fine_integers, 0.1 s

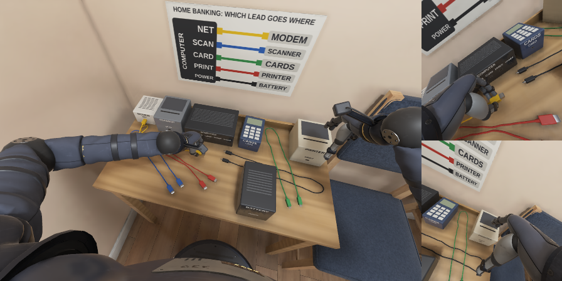R 483 -289 251, 3 13 -99, 96 -26 0, 96, tips 15 -12 123, 23 106 124, 6 106 125, -10 41 66, -21 39 60. L 503 123 54, -2 -14 -99, -99 17 0, 11, tips 16 -36 123, 23 -63 125, 5 -62 124, -10 -40 58, -21 -41 53. Base. Head 9 54. Camera 122 11 685, 57 9 -81, 15 -99 0
48270,-28905,25054,-24248,-18508,-1629,9600,1505,-1227,12299,2324,10555,12428,611,10630,12534,-974,4054,6628,-2108,3910,5997,50287,12327,5418,19593,-23175,1401,1103,1600,-3632,12281,2317,-6268,12485,507,-6201,12434,-1015,-4007,5793,-2149,-4053,5264,0,0,0,1499,9500

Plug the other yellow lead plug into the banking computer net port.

48266,-28891,25056,-24251,-18508,-1627,9600,1492,-1200,12307,2262,10562,12425,543,10631,12533,-978,4067,6619,-2049,3840,6052,50721,13896,7005,22259,-20784,1580,0,1856,-6261,11074,2125,-4771,11959,500,-4893,11860,-1001,-4110,5714,-2140,-4145,5078,-2,0,1,1483,9499
